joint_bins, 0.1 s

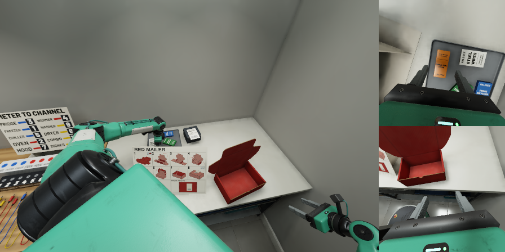R joints 13 24 -14 96 60 -72 -49, 594 -183 183, 31 63 -71, 89 -45 0, 70. L joints 19 65 -42 75 64 -75 146, 444 638 92, -17 12 -98, 62 78 -1, 70. Torso joints 913. Base. Head 40 42. Camera 119 56 860, 56 48 -68, 65 -76 0

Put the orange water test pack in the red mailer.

128 128 128 128 128 128 128 163 128 128 128 128 128 128 128 162 128 128 128 128 128 128
